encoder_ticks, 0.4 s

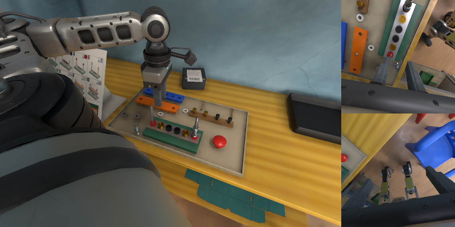R joints 115 31 -91 102 -66 97 -107, 393 -91 331, 0 0 -100, 0 -100 0, 110. L joints 98 97 -93 127 92 -94 -22, 293 391 197, 1 -1 -100, -79 -61 0, 33. Torso joints 412. Base. Head 53 45. Camera 89 65 508, 43 57 -70, 80 -60 0
3355,2400,1013,3212,1292,3150,827,110,3158,3151,994,3496,3098,980,1799,33,412,0,0,2048,2652,2555

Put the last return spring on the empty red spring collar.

3356,2399,1013,3211,1292,3151,827,110,3139,3338,901,3496,3016,1060,1658,33,412,0,0,2048,2652,2555
